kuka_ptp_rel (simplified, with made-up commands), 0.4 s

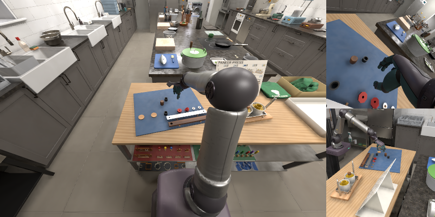R joints 0 26 2 92 13 25 -20, 633 51 981, 0 0 -100, 98 20 0, 41, tips 15 19 124, 23 75 126, 7 74 125, -10 40 66, -21 39 60. Torso joints 627. Base. Head 0 48. Camera 21 154 1511, 67 0 -74, 0 -100 0

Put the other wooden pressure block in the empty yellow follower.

PTP_REL {A1 -10.47, A2 6.50, A3 -3.23, A4 -4.43, A5 -3.59, A6 -2.19, A7 8.28}
GRIP(40.3)
